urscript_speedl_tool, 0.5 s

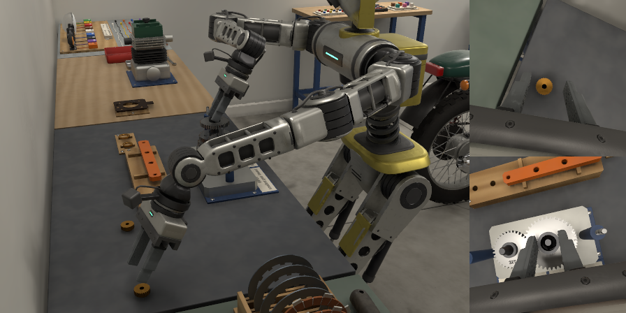R -61 487 1316, -48 87 -15, -29 1 96, 30. L -184 585 784, -45 87 -22, -45 0 90, 48. Base. Camera 648, -1 42 91, 100 1 0

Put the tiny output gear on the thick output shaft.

speedl(in_tool([-0.013, -0.002, 0.022, 0.00, 0.00, 0.00]), a=5) # right
rq_move(208) # right
speedl(in_tool([0.000, 0.000, 0.000, 0.00, 0.00, 0.00]), a=5) # left
rq_move(144) # left
set_base([0.000, 0.000, 0.000])
